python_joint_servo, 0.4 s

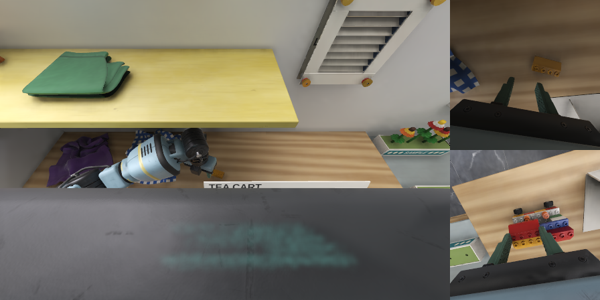R joints 105 117 -113 120 -102 72 6, 189 -564 134, 0 -1 -100, 0 100 -1, 56. L joints 54 25 -66 107 -132 101 49, 371 91 58, 0 0 -100, -34 -94 0, 44. Torso joints 494. Base. Head 0 57. Camera 114 1 625, 55 0 -84, 0 -100 0
right.servo_j([1.827, 2.047, -1.966, 2.102, -1.782, 1.256, 0.096])
right.gripper.move(0.056)
left.servo_j([0.951, 0.431, -1.153, 1.872, -2.307, 1.758, 0.859])
left.gripper.move(0.044)
torso.move(0.494)
base.move(0.000, 0.000, 0.000)
head.move(0.001, 0.994)

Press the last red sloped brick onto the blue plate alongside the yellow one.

right.servo_j([1.823, 2.043, -1.970, 2.097, -1.782, 1.248, 0.097])
right.gripper.move(0.042)
left.servo_j([0.953, 0.430, -1.152, 1.873, -2.307, 1.761, 0.860])
head.move(0.002, 0.992)
